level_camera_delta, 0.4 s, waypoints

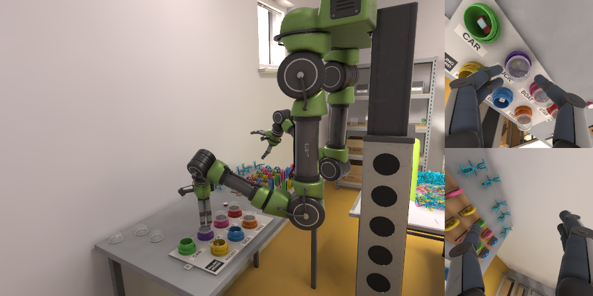R 183 308 1463, -56 43 71, -27 -90 34, 126, tips 0 -75 146, 12 74 147, -12 74 147. L -93 452 907, 0 100 0, -18 0 98, 52, tips 0 35 145, 12 -34 146, -12 -33 146. Base. Camera 532, -1 21 98, 100 6 0

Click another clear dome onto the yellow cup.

R500500500i500500500m500500500 L361475535500500500502t500501500i500500500m500499501 B500500500
